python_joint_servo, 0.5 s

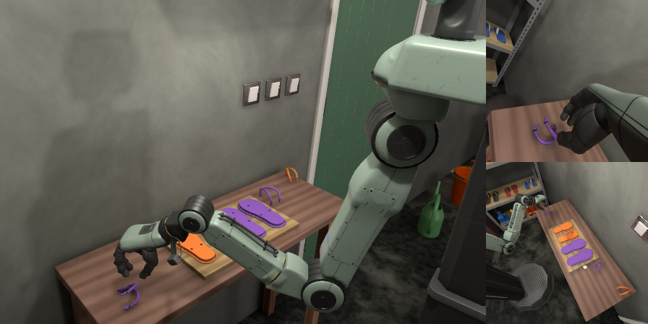R joints -30 8 116 -7 -76 -1, 573 268 902, 22 -2 -98, 87 46 18, 22, tips 19 36 149, 30 77 150, 8 76 150, -13 49 80. Torso joints 635. Camera -122 769 1616, 54 -73 -43, -79 -62 5
arm.servo_j([-0.523, 0.133, 2.017, -0.126, -1.320, -0.018])
arm.gripper.move(0.022)
arm.move_thumb(0.019, 0.036, 0.149)
arm.move_index(0.030, 0.077, 0.150)
arm.move_middle(0.008, 0.076, 0.150)
arm.move_ring(-0.013, 0.049, 0.080)
torso.move(0.635)

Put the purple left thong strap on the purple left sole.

arm.servo_j([-0.290, -0.072, 1.993, 0.423, -0.837, -0.118])
arm.move_thumb(0.020, 0.035, 0.149)
arm.move_middle(0.008, 0.077, 0.150)
